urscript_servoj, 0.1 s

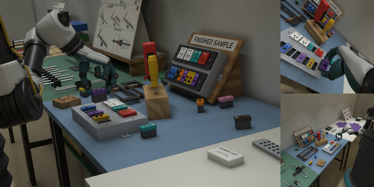R joints -10 11 125 -22 -96 57, 325 -354 143, 0 0 -100, 51 -86 0, 40, tips 15 19 124, 24 73 126, 6 74 125, -10 42 56, -22 42 51. Torso joints 443. Base. Camera -955 -647 455, 96 13 -25, 11 -99 -10
servoj([-0.1825, 0.1911, 2.1856, -0.3874, -1.6778, 0.9986])
rq_move(149)
set_thumb([0.015, 0.019, 0.124])
set_index([0.024, 0.073, 0.126])
set_middle([0.006, 0.074, 0.125])
set_ring([-0.010, 0.042, 0.056])
set_little([-0.022, 0.042, 0.051])
set_torso([0.443])
set_base([0.000, 0.000, 0.0000])

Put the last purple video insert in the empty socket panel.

servoj([-0.1631, 0.1573, 2.1061, -0.4298, -1.6396, 0.9897])
rq_move(189)
set_thumb([0.016, 0.036, 0.120])
set_index([0.023, 0.064, 0.124])
set_middle([0.006, 0.066, 0.123])
set_ring([-0.011, 0.042, 0.056])
